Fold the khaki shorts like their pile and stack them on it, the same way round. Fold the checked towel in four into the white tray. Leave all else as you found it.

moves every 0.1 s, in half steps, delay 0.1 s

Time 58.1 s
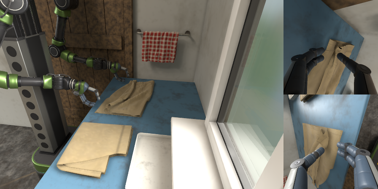C529 R432634473568573491426567492032t500475645i512524647m488524647e311576435 L469634566568573506573431506032t500525645i512476646m488476647e337586583

R484478502 L484478502
hold
hold
hold
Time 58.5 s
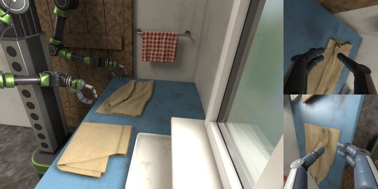C529 R428630473568573492426567492032t500475645i512524647m488524647e312574429 L465631566568573506573432506032t500525645i512476646m488476647e333584584

hold
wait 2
R502500500
hold
hold
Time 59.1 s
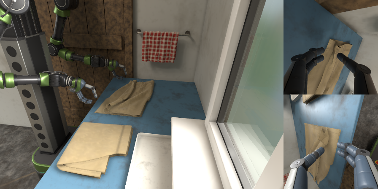C529 R428630473568573491426567492032t500475645i512524647m488524647e312574429 L465630567568573506573431506032t500525645i512476646m488476647e333584584

hold
R504496502502502500500t500496500i500504500m500504500 L502498500500500502500t500504500i500496500m500496500
R506492503502504502500t500487500i500513500m500513500 L504494498498498504500t500513500i500487500m500488500
R512486501506506505500t500479500i500520500m500520500 L506486497497496506500t500521500i500480500m500480500
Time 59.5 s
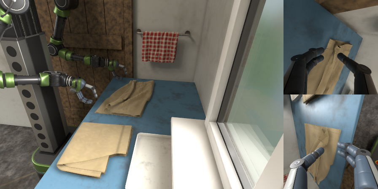C529 R429630473567573491426567492036t500473645i512526647m488526647e312574429 L466630567568573506573432506036t500527645i512474647m488474647e333584584

R518480502507510507500t500475500i500525500m500525500 L509480495495494507500t500525500i500475500m500475500
R526472503511514511500t500477500i500524500m500523500 L513474493493490511500t500523500i500477500m500476500
R534464506513518514500m500516499 L515468490490488515500
R540460507514520518500i500508499 L520466486488486519500m500492499
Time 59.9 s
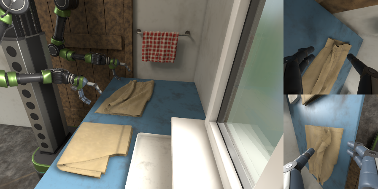C529 R432627474564577491423564499091t500445646i512553647m488553647e312576432 L467627566565576506575435511091t500555646i512447647m488447648e335585585

R543458507516522520500 L522464484488486521500
R545460507518524520500 L524468483488486521500
R547464507520524520500 L526470483488484521500i500499500
R549470508520524520500 L528472481488484521500
